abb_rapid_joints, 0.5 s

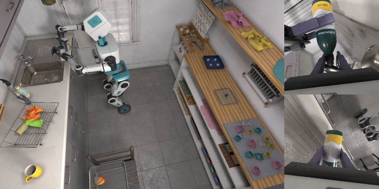R joints 82 63 -62 93 -90 99 -13, 503 -355 118, 16 14 -98, -67 74 0, 59. L joints 88 -6 -103 69 -23 -18 4, 592 -303 178, 53 -84 -7, 31 27 -91, 45. Torso joints 315. Base. Camera 190 1360 1408, -22 -51 -83, -94 35 4
T_ROB_R: MoveAbsJ [81.6,62.9,-62.0,93.0,-90.0,98.8,-12.9], vmax, fine, tool0;
T_ROB_R: g_MoveTo 58.9;
T_ROB_L: MoveAbsJ [87.6,-5.6,-102.7,68.6,-23.2,-18.1,4.0], vmax, fine, tool0;
T_ROB_L: g_MoveTo 45.4;
Set_torso [315.3];
Set_base [0.0,0.0,0.0];

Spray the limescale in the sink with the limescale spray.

T_ROB_R: MoveAbsJ [82.0,60.9,-61.9,94.1,-90.2,98.9,-9.9], vmax, fine, tool0;
T_ROB_R: g_MoveTo 49.1;
T_ROB_L: MoveAbsJ [87.9,-1.8,-102.8,72.2,-23.5,-17.9,3.5], vmax, fine, tool0;
T_ROB_L: g_MoveTo 68.4;
